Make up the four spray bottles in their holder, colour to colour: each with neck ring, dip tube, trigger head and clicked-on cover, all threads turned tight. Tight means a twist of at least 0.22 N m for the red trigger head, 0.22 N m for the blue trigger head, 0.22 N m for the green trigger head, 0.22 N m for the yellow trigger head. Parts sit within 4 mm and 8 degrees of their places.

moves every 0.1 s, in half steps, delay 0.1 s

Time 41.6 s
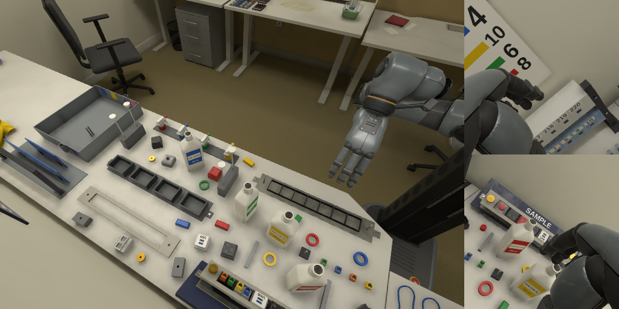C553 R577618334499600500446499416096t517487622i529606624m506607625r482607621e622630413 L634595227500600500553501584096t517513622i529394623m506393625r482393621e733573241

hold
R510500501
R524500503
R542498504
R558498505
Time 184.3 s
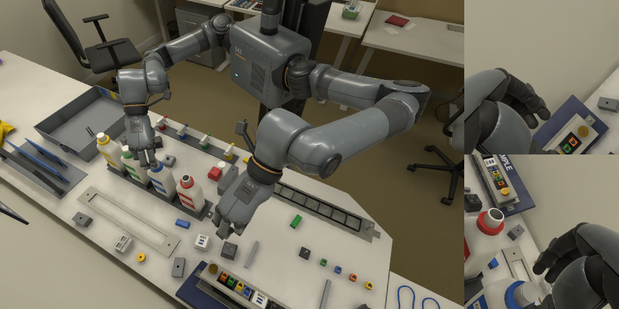C553 R439639357497600494515494401037t516520624i526573625m506574625r487540567e426624467 L502621300500600500565500576037t517480624i526427625m506427624r487460566e597587355

R450472579e472488566 L487528583500508500500
R441478592502500498500e474498578 L485530593500508500500
R441482596e479498581 L484530597500508498500
R441484596e485500581 L485532595500508498500
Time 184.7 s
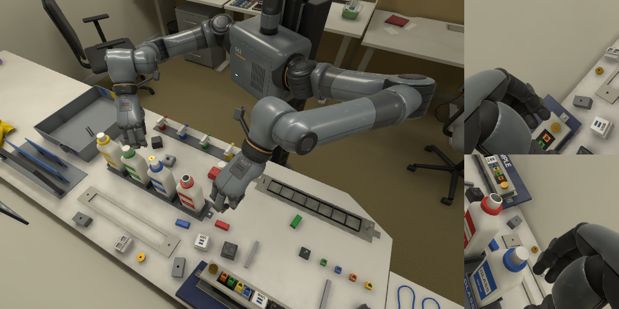C553 R428634373498600494515495401037t516520624i526573625m506574625r487540567e421623479 L499627318500600499569500572037t517480624i526427625m506427624r487460566e602585359

R441482594504500500500e491498579 L487532593500510500500
R441482594504500498500 L485534595502510500500
R441484596 L485534595502508500500
R441484596 L485532591502508500500
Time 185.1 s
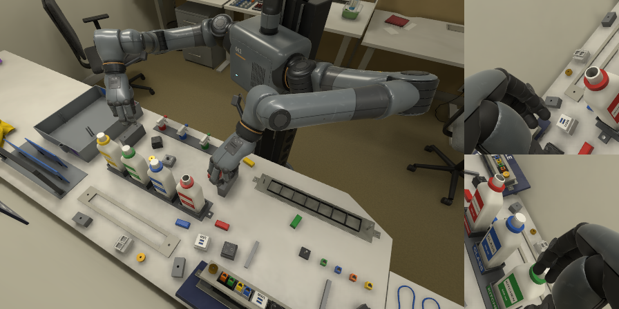C553 R416630394499600496515496401037t516520624i526573625m506574625r487540567e419622497 L496634338500600500574500567037t517480624i526427625m506427624r487460566e603584361

R441484594504500498500 L487528585500508500500
R441482594 L490524567500508500500
R441482594 L493516545
R441484594 L497508522
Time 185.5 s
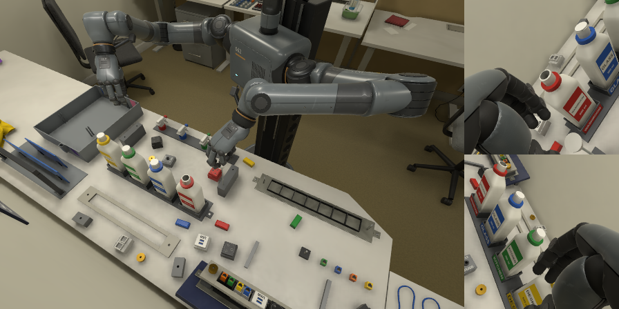C553 R403627415499600497515497401037t516520624i526573625m506574625r487540567e420621513 L493640355500600499578501563037t517480624i526427625m506427624r487460566e602585359

R441484594504500500500 L498502508
R441482594504500498500
R441482594e514478541
R443484591e514476537
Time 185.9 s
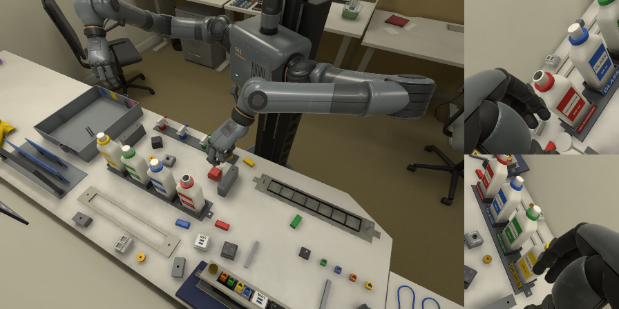C553 R390623435500600498515498401037t516520624i526573625m506574625r487540567e423618525 L493640357500600500578500563037t517480624i526427625m506427624r487460566e601585358

R447484587504500500500
R458488571
R469492548
R483496523
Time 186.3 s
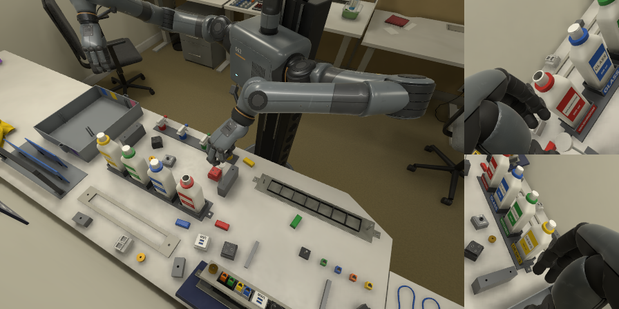C553 R380620452500600499515499401037t516520624i526573625m506574625r487540567e426614532 L493640357500600500578500562037t517480624i526427625m506427624r487460566e601585358

hold
hold
R502500500
hold
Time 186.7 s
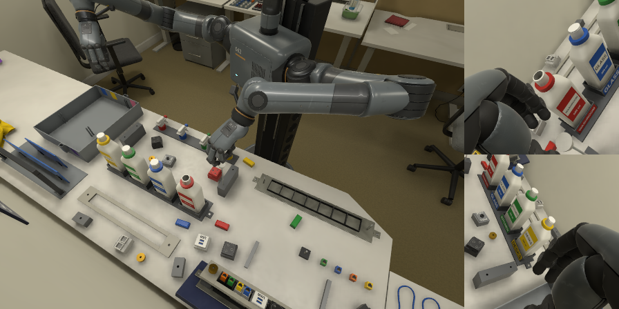C553 R378620454500600500515500401037t516520624i526573625m506574625r487540567e427614532 L493640357500600500578500563037t517480624i526427625m506427624r487460566e601585358

hold
L498514500
L496530500
L496540500
L496542500
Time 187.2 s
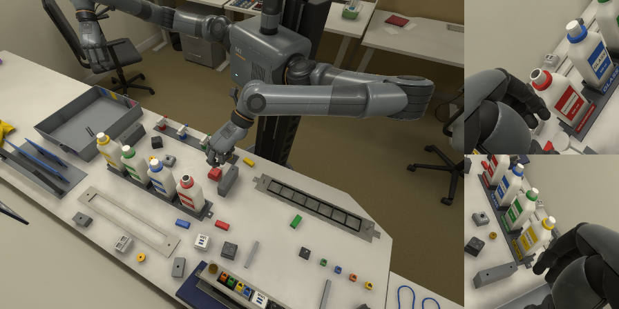C553 R378620454500600500515500401037t516520624i526573625m506574625r487540567e427614532 L493643357500600500578500562037t517480624i526427625m506427624r487460566e600586357

L498538502
L500530500
L500516500
hold
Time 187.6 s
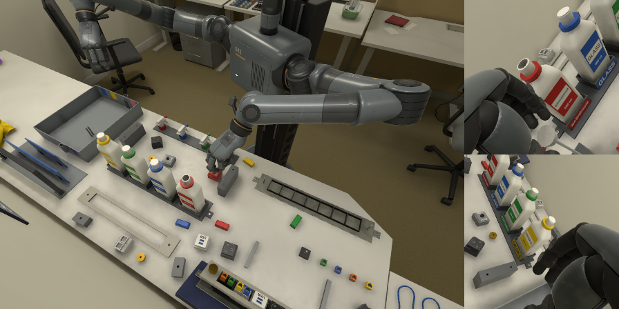C553 R378620454500600500515500401037t516520624i526573625m506574625r487540567e427614532 L492651357500600500578500562037t517480624i526427625m506427624r487460566e598587356

hold
L500500500
Lt500497500i500504500m500502501
L500502500t500495500i499506500m500505501
L500504500t500495500i499507500m500505500
L500506500t500495500i499507500m500506500
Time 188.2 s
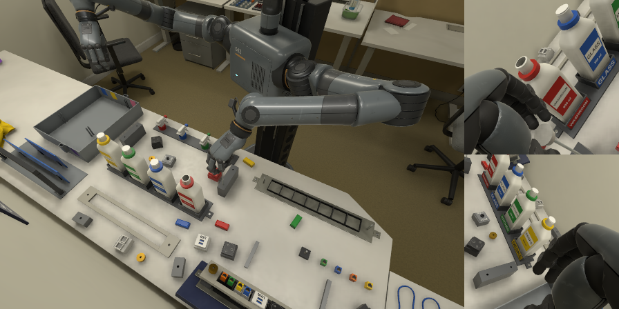C553 R378620454500600500515500401037t516520624i526573625m506574625r487540567e427614532 L492652357500600500578500562032t517478624i526430625m506428625r487460566e598587355

L500504500t500495500i499507500m500506500
Lt500495500i499507500m500506500
Lt500496500i499507500m500506500
Lt500495499i499507499m500506499
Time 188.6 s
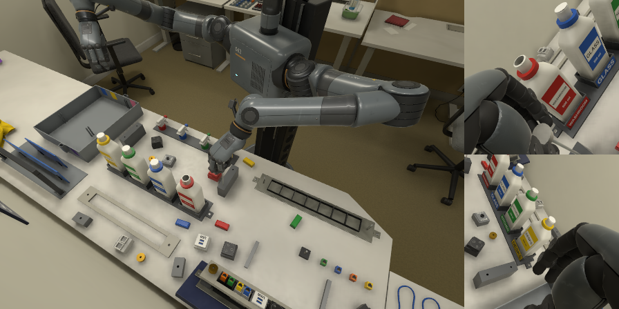C553 R378620454500600500515500401037t516520624i526573625m506574625r487540567e427614532 L492653357500600500578500562018t517472624i525439625m506436625r487460566e598587355

Lt500500499i500502499m500506500
Lt500498500i500502499m500501500
L500498500t501493499i500505499m500501499
L500480500r500500497
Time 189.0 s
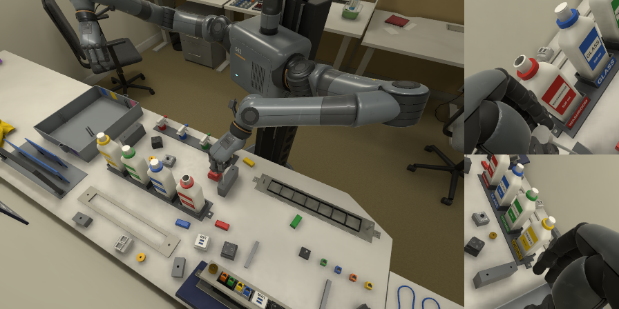C553 R378620454500600500515500401037t516520624i526573625m506574625r487540567e427614532 L492653357500600500578500562015t516473624i525441625m506441625r487460566e598587355

L500458500m500502499
L500432500r500500497
L500414500r500500497
L494404496
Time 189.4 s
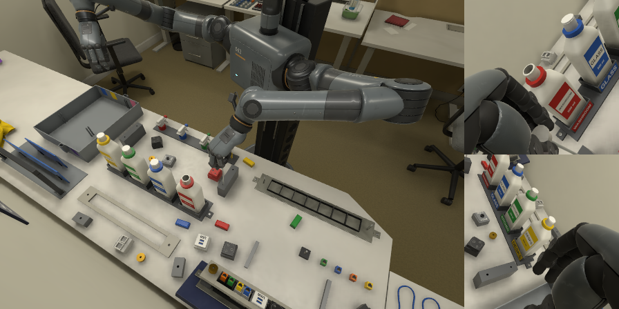C553 R378620454500600500515500401037t516520624i526573625m506574625r487540567e427614532 L492645357500600500578500562013t517471624i524442626m506440625r487460564e599586357

L485402491500502500500t500493498m500503499r500499498
L475404485498502500500i500505498r500499498
L469406482t501493498r500499498e456496472
L463410478498500502500r500499498
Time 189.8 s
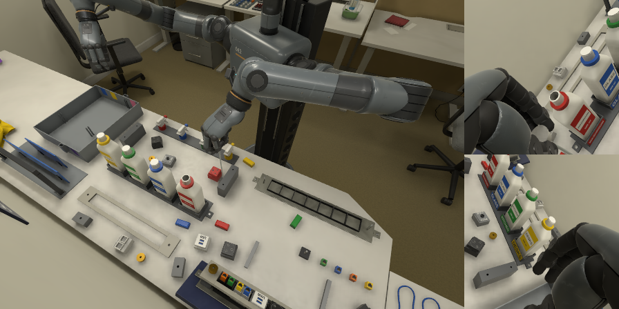C553 R378620454500600500515500401037t516520624i526573625m506574625r487540567e427614532 L489623355499600499578501562012t516470624i524443625m506440625r487459561e596585355

L458412474
L454416471498500502500r500499499
L450422467496500502500
L442440465
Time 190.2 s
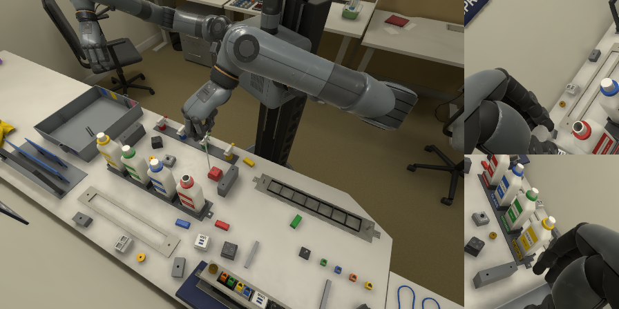C553 R378620454500600500515500401037t516520624i526573625m506574625r487540567e427614532 L480604349498600498578503562012t517470623i524443625m506441625r487458559e583584349

L440462463496500502500
L450492469
L467512478e478498497
L485512489
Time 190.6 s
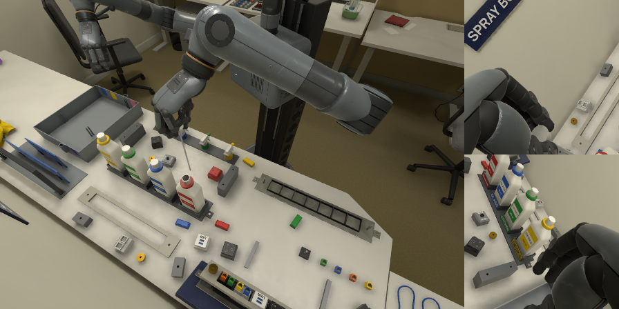C553 R378620454500600500515500401037t516520624i526573625m506574625r487540567e427614532 L468595342498600496578504562012t517470623i524443625m506441625r487457558e569583345

L498504496
hold
L500500500
L498502500
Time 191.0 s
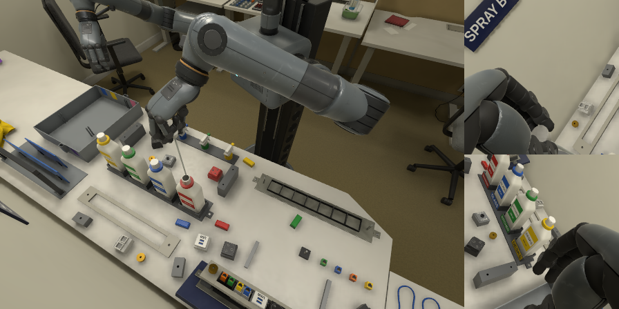C553 R378620454500600500515500401037t516520624i526573625m506574625r487540567e427614532 L466597340497600495578505562012t517470623i524443625m506441625r487457558e568583345

L494514498
L492526498502500500500
L494532498504500500500
L498538500
